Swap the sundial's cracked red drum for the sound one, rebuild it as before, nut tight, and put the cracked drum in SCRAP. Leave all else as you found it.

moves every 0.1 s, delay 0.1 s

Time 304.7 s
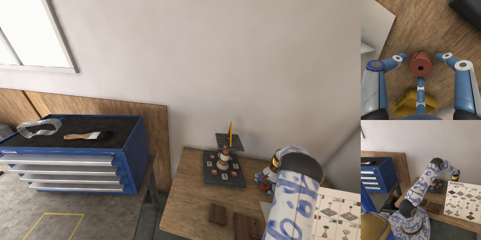C533 R628688360500600500514500599067t500458647i536521647m464521646e584580308

hold
Rt500503500i497498500m502499500
Rt500509500i492495500m507496500
R500500500t500512500i489493500m510494500
Rt500513500i489493500m510494500
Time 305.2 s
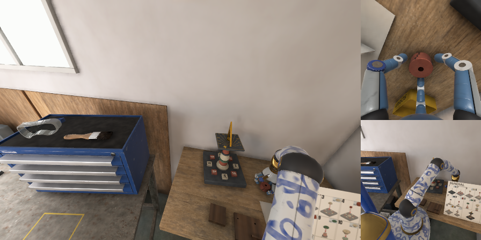C533 R628688360500600500514500599058t500463647i532519647m467519647e584580308

Rt500506500i495497500m510495500
Rt500500499i500500499m504498500
Rt500505498i494496498m503499499
Rt500511496i487492495m509495496
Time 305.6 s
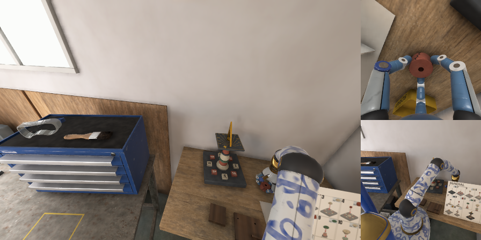C533 R628688360500600500514500599046t500469647i527516647m474515647e584580308

Rt500516495i481489492m514492493
Rt500516495i481489492m516490493
hold
Ri482488492
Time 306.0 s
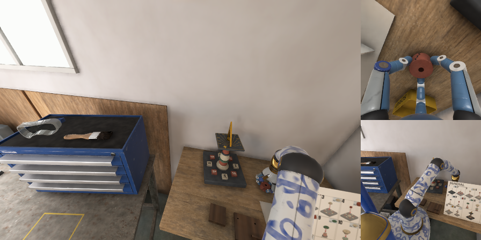C533 R628688360500600500514500599043t500471647i525516647m475515646e584580308

Rt500514495
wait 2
R500494500
R501488501500501500500
R507480505502510500500
R515473510503520500500
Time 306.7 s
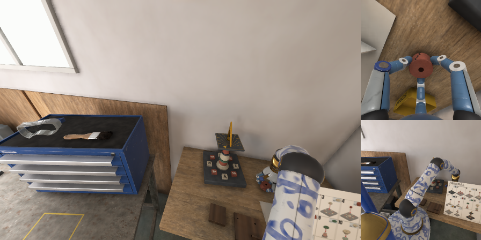C533 R628685361500600500516500599043t500471647i526516647m475515646e583578308

R521469513504528500500
R523470516505531500500
R520476514505525500500
R515484510503515500500
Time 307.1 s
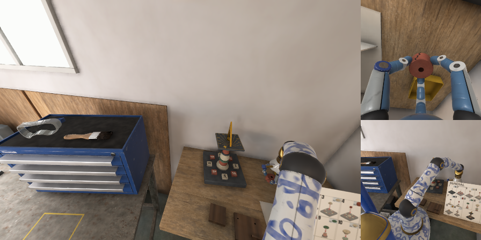C533 R637673367501600507553494584043t500471647i526516647m475515646e585579308

R508492505502507499500
hold
R500499500500500500500
R500499500
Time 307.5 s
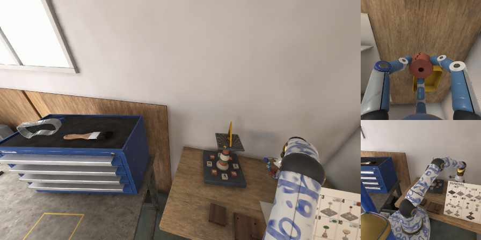C533 R640670369502600509561492579043t500471647i526516647m475515646e585580308

hold
Ri483487492m516491493 B500499500
B500492500
B500480500
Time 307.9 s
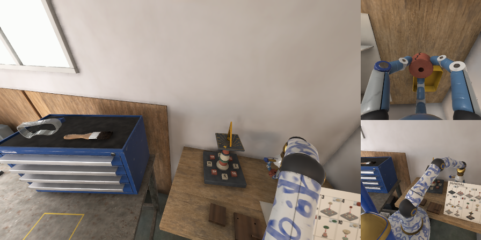C533 R640670369502600509561492579043t500471647i526515647m475515646e586580308

B500468500
B500462500
B500462500
B500470500
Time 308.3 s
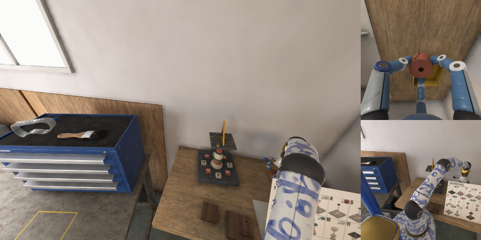C533 R640670369502600509561492579043t500471647i526515647m475515646e587580308

B500482500
hold
hold
hold
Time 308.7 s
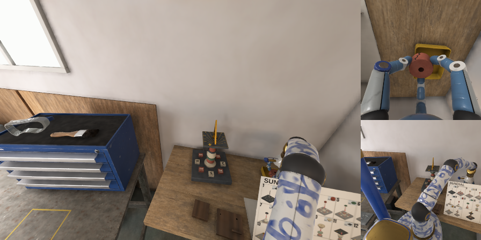C533 R640670369501600509561492579043t500471647i526515647m475515646e585580308

hold
hold
hold
R504498503501503500500
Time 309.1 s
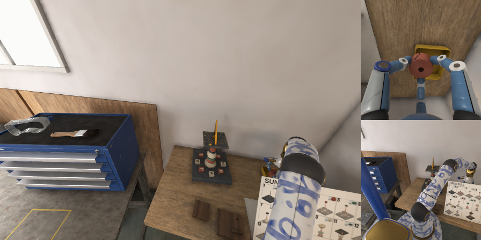C533 R640670369502600509561492579043t500471647i526515647m475515646e585580308

R509498506501508500500
R514498510502516499500
R518499513504523498500
R519504514505527497500
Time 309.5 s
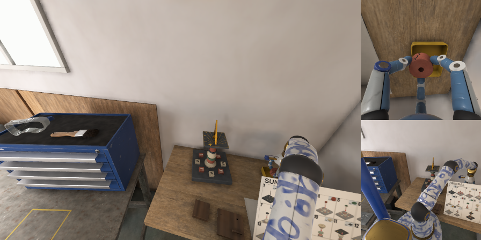C533 R644669372504599510574490567043t500471647i526515647m475515646e587586310

R517509512504526497500
R512511509503519498500
R507509506502511499500m515489493
R504505503501505499500
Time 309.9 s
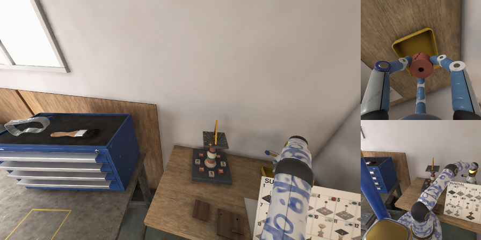C533 R651673377510599513591485538043t500471647i526515647m475515646e588593313

hold
hold
hold
hold
R501507497501500501500
